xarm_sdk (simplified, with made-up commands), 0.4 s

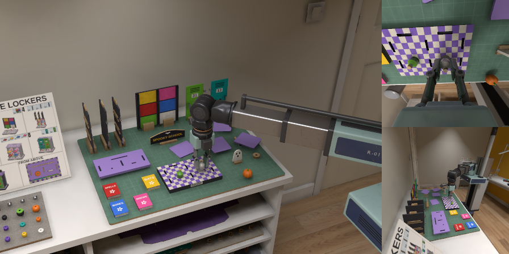R 546 508 57, 0 0 -100, -1 -100 0, 22. Base. Camera -616 1060 1095, 75 -33 -57, -39 -92 1
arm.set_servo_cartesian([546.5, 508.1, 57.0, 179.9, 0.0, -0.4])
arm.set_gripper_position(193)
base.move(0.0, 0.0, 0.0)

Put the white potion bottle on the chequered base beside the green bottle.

arm.set_servo_cartesian([546.6, 507.2, 43.0, 179.8, 0.0, -0.5])
arm.set_gripper_position(107)
